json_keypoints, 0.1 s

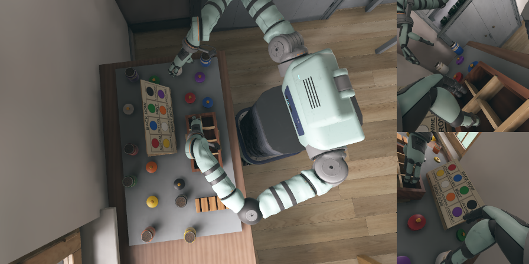R 497 -303 167, 0 0 -100, 94 34 0, 81, tips 13 -10 103, 18 89 104, 3 90 105. L 503 -58 76, 0 0 -100, 14 99 0, 49, tips 13 -9 106, 18 -69 107, 3 -72 106. Base. Camera 541 98 1105, -4 -14 -99, -96 27 0
{"right": {"points": [496.8, -302.7, 286.6, 449.7, -320.0, 166.5, 544.4, -286.0, 166.6], "thumb": [12.6, -10.3, 103.3], "index": [17.8, 89.0, 104.3], "middle": [3.4, 89.6, 105.3]}, "left": {"points": [503.3, -58.1, 195.7, 508.0, -23.7, 75.7, 498.0, -92.4, 75.7], "thumb": [12.7, -8.7, 105.6], "index": [18.5, -69.1, 107.0], "middle": [2.9, -72.3, 106.2]}, "base": [0.0, 0.0, 0.000]}

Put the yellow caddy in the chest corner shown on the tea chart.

{"right": {"points": [495.3, -302.5, 287.2, 448.4, -320.0, 167.1, 543.1, -286.0, 167.3]}, "left": {"points": [502.8, -55.5, 206.2, 508.7, -15.9, 86.2, 497.1, -95.2, 86.2], "thumb": [12.5, -3.3, 104.6], "index": [17.3, -76.9, 105.0], "middle": [3.0, -75.5, 105.8]}, "base": [0.2, 0.1, 0.000]}
